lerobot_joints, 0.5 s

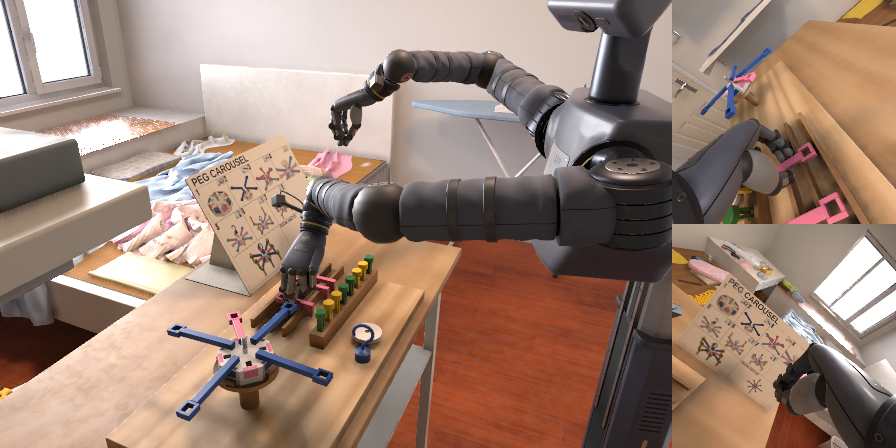R joints 118 67 -104 118 65 -73 64, 547 -307 1147, 14 -2 -99, 98 -17 14, 0, tips 14 39 123, 22 48 125, 4 50 125, -12 51 122, -28 53 109. L joints 81 -3 -102 60 65 -105 140, 582 23 903, 0 0 -100, -24 -97 0, 16, tips 15 -31 124, 23 -62 126, 7 -62 125, -10 -40 66, -21 -39 59. Torso joints 729. Base. Camera 328 914 1486, 17 -89 -41, -98 -19 0
{"right_j1.pos": 118.0, "right_j2.pos": 67.3, "right_j3.pos": -104.5, "right_j4.pos": 117.6, "right_j5.pos": 65.3, "right_j6.pos": -72.6, "right_j7.pos": 63.6, "right_grip.pos": 0, "right_thumb_x.pos": 13.7, "right_thumb_y.pos": 39.0, "right_thumb_z.pos": 123.3, "right_index_x.pos": 21.6, "right_index_y.pos": 47.9, "right_index_z.pos": 124.8, "right_middle_x.pos": 4.3, "right_middle_y.pos": 49.8, "right_middle_z.pos": 124.6, "right_ring_x.pos": -12.3, "right_ring_y.pos": 50.8, "right_ring_z.pos": 121.8, "right_little_x.pos": -28.0, "right_little_y.pos": 53.5, "right_little_z.pos": 108.7, "left_j1.pos": 81.3, "left_j2.pos": -3.2, "left_j3.pos": -102.1, "left_j4.pos": 59.7, "left_j5.pos": 65.0, "left_j6.pos": -104.6, "left_j7.pos": 140.3, "left_grip.pos": 17, "left_thumb_x.pos": 14.7, "left_thumb_y.pos": -31.0, "left_thumb_z.pos": 124.4, "left_index_x.pos": 23.3, "left_index_y.pos": -62.2, "left_index_z.pos": 125.7, "left_middle_x.pos": 6.7, "left_middle_y.pos": -62.1, "left_middle_z.pos": 124.9, "left_ring_x.pos": -9.8, "left_ring_y.pos": -40.2, "left_ring_z.pos": 65.7, "left_little_x.pos": -21.5, "left_little_y.pos": -38.8, "left_little_z.pos": 59.3, "t1.pos": 728.7, "forward.pos": 0.0, "left.pos": 0.0, "turn_left.pos": 0.0}

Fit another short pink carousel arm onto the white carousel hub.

{"right_j1.pos": 117.9, "right_j2.pos": 67.3, "right_j3.pos": -104.5, "right_j4.pos": 117.6, "right_j5.pos": 65.3, "right_j6.pos": -72.6, "right_j7.pos": 63.6, "right_grip.pos": 0, "right_thumb_x.pos": 14.7, "right_thumb_y.pos": 42.8, "right_thumb_z.pos": 122.3, "right_index_x.pos": 22.3, "right_index_y.pos": 50.0, "right_index_z.pos": 124.8, "right_middle_x.pos": 4.3, "right_middle_y.pos": 50.1, "right_middle_z.pos": 125.1, "right_ring_x.pos": -12.3, "right_ring_y.pos": 51.6, "right_ring_z.pos": 121.8, "right_little_x.pos": -27.9, "right_little_y.pos": 53.3, "right_little_z.pos": 108.7, "left_j1.pos": 80.3, "left_j2.pos": -3.3, "left_j3.pos": -101.4, "left_j4.pos": 59.3, "left_j5.pos": 63.7, "left_j6.pos": -104.6, "left_j7.pos": 140.2, "left_grip.pos": 11, "left_thumb_x.pos": 14.7, "left_thumb_y.pos": -35.1, "left_thumb_z.pos": 124.4, "left_index_x.pos": 23.3, "left_index_y.pos": -57.2, "left_index_z.pos": 125.7, "left_middle_x.pos": 6.7, "left_middle_y.pos": -58.9, "left_middle_z.pos": 125.8, "left_ring_x.pos": -9.8, "left_ring_y.pos": -40.3, "left_ring_z.pos": 65.8, "left_little_x.pos": -21.0, "left_little_y.pos": -38.8, "left_little_z.pos": 58.7, "t1.pos": 728.7, "forward.pos": -0.1, "left.pos": 0.0, "turn_left.pos": 0.0}
